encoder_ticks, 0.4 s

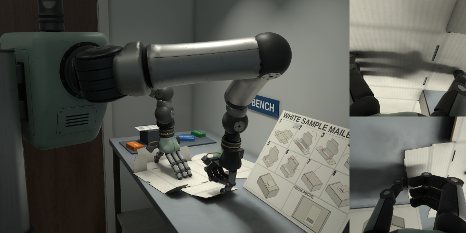R joints 101 42 -123 107 -52 5 69, 503 -180 920, 3 21 -98, 8 97 21, 0, tips 0 -4 147, 23 11 108, 0 12 109, -23 11 108. L joints 92 27 -118 96 -60 -5 63, 535 135 878, 9 -3 -100, 9 100 -2, 126, tips 0 103 124, 23 -103 128, 0 -102 128, -23 -103 129. Torso joints 799. Base. Camera -304 -949 1391, 61 77 -21, 78 -62 0
3201,2522,645,3264,1459,2104,2828,0,0,-4,147,23,11,108,0,12,109,-23,11,108,3100,2354,710,3141,1363,1995,2768,126,0,103,124,23,-103,128,0,-102,128,-23,-103,129,799,0,0,2048

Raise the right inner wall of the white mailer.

3226,2488,681,3274,1426,2128,2879,0,0,2,144,23,11,108,0,12,109,-23,11,108,3086,2333,697,3126,1359,1975,2776,126,0,90,134,23,-87,139,0,-103,128,-23,-102,129,798,0,0,2048
